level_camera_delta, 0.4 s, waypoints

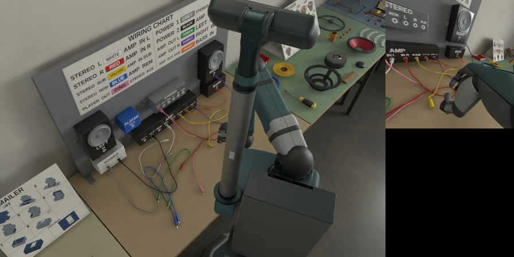R 123 1238 981, -45 87 18, 14 -12 98, 10, tips 17 29 106, 18 65 108, 7 44 74. Base. Camera 1326, 0 77 64, 100 0 0

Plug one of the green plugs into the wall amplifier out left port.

R451503484506459468500t500500500i500500500m500500500 B500500500
